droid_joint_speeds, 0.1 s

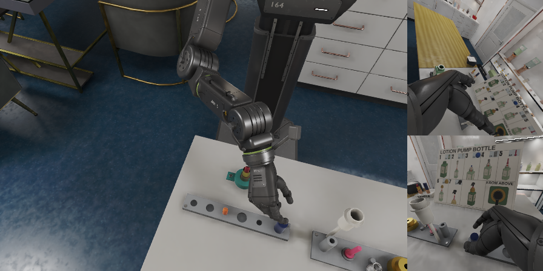R joints 42 11 -37 83 27 -57 63, 646 12 86, 13 65 -75, 98 -19 1, 20, tips 13 17 104, 13 62 105, 5 37 62, -8 34 56, -18 33 50. L joints 145 61 -121 128 -119 69 -6, 534 216 406, 79 -53 -32, -42 -84 36, 81, tips 13 10 103, 18 -89 104, 3 -89 105, -11 -90 102, -24 -88 86. Torso joints 732. Base. Camera 882 -117 640, -57 -11 -81, -20 98 0

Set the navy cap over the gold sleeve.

[0.01, 0.01, -0.02, -0.01, 0.01, 0.01, 0.01, 0.76, 0.000, 0.000, 0.000, 0.000, 0.000, 0.000, 0.000, 0.000, 0.000, 0.000, 0.000, 0.000, 0.000, 0.000, 0.000, 0.00, 0.00, 0.00, 0.00, 0.00, 0.00, 0.00, 0.00, 0.000, 0.000, 0.000, 0.000, 0.000, 0.000, 0.000, 0.000, 0.000, 0.000, 0.000, 0.000, 0.000, 0.000, 0.000, 0.000, 0.000, 0.000, 0.00]
